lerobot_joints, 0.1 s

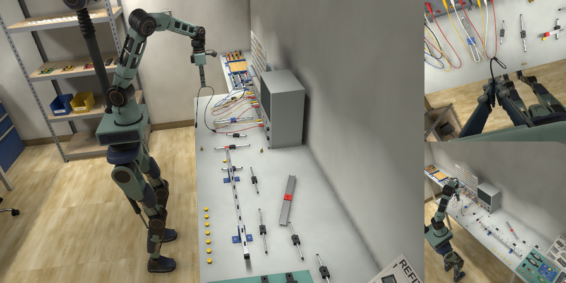R joints 15 27 56 103 -25 64 49, 432 219 326, 0 -1 -100, 0 -100 1, 2. Torso joints 444. Base. Camera 447 -1410 994, 0 84 -55, 99 -6 -10
{"j1.pos": 14.7, "j2.pos": 26.5, "j3.pos": 55.9, "j4.pos": 102.7, "j5.pos": -24.5, "j6.pos": 64.4, "j7.pos": 49.3, "grip.pos": 2, "t1.pos": 444.2, "forward.pos": 0.0, "left.pos": 0.0, "turn_left.pos": 0.0}

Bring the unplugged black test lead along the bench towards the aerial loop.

{"j1.pos": 5.4, "j2.pos": 32.8, "j3.pos": 52.2, "j4.pos": 101.0, "j5.pos": -29.5, "j6.pos": 61.0, "j7.pos": 57.0, "grip.pos": 0, "t1.pos": 444.0, "forward.pos": 0.0, "left.pos": 0.0, "turn_left.pos": 0.0}
